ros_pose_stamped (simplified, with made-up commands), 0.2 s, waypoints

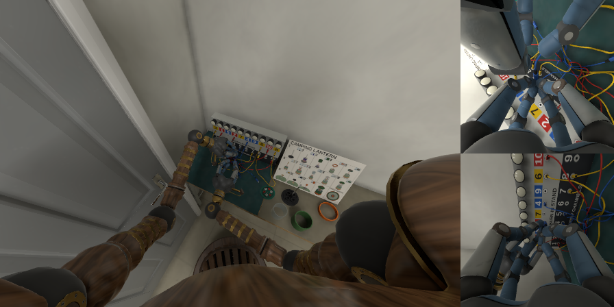R 578 -106 194, 87 -49 0, 35 62 -71, 35, tips 0 -27 179, 28 0 179, 0 27 179, -28 0 179. L 668 -143 183, -2 -75 -66, -42 61 -67, 0, tips 0 9 180, 13 -3 181, 0 -8 179, -11 1 180. Base. Head -10 54. Camera 107 -14 983, 57 -11 -81, -18 -98 0
right_pose: {position: {x: 0.5775, y: -0.1062, z: 0.1944}, orientation: {x: -0.095, y: 0.702, z: -0.427, w: 0.562}}
right_gripper: {position: 0.0350}
right_thumb: {thumb_x: 0.0000, thumb_y: -0.0273, thumb_z: 0.1786}
right_index: {index_x: 0.0277, index_y: 0.0002, index_z: 0.1788}
right_middle: {middle_x: 0.0002, middle_y: 0.0273, middle_z: 0.1786}
right_ring: {ring_x: -0.0281, ring_y: 0.0001, ring_z: 0.1788}
left_pose: {position: {x: 0.6677, y: -0.1426, z: 0.1827}, orientation: {x: 0.192, y: -0.891, z: 0.399, w: 0.098}}
left_gripper: {position: 0.0000}
left_thumb: {thumb_x: 0.0000, thumb_y: 0.0094, thumb_z: 0.1800}
left_index: {index_x: 0.0131, index_y: -0.0032, index_z: 0.1807}
left_middle: {middle_x: 0.0000, middle_y: -0.0078, middle_z: 0.1794}
left_ring: {ring_x: -0.0107, ring_y: 0.0006, ring_z: 0.1798}
base: {forward: 0.0000, left: 0.0000, turn_left: 0.000}
head: {pan: -0.183, tilt: 0.948}

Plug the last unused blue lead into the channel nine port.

right_pose: {position: {x: 0.5826, y: -0.1100, z: 0.1936}, orientation: {x: -0.104, y: 0.701, z: -0.420, w: 0.567}}
right_gripper: {position: 0.0348}
right_thumb: {thumb_x: 0.0000, thumb_y: -0.0274, thumb_z: 0.1786}
right_index: {index_x: 0.0281, index_y: 0.0002, index_z: 0.1786}
right_middle: {middle_x: 0.0002, middle_y: 0.0271, middle_z: 0.1786}
right_ring: {ring_x: -0.0282, ring_y: 0.0001, ring_z: 0.1787}
left_pose: {position: {x: 0.6681, y: -0.1423, z: 0.1825}, orientation: {x: 0.192, y: -0.891, z: 0.399, w: 0.098}}
left_thumb: {thumb_x: 0.0000, thumb_y: -0.0084, thumb_z: 0.1694}
left_index: {index_x: -0.0133, index_y: 0.0000, index_z: 0.1639}
left_middle: {middle_x: 0.0000, middle_y: 0.0155, middle_z: 0.1641}
left_ring: {ring_x: 0.0139, ring_y: 0.0004, ring_z: 0.1643}
head: {pan: -0.182, tilt: 0.947}
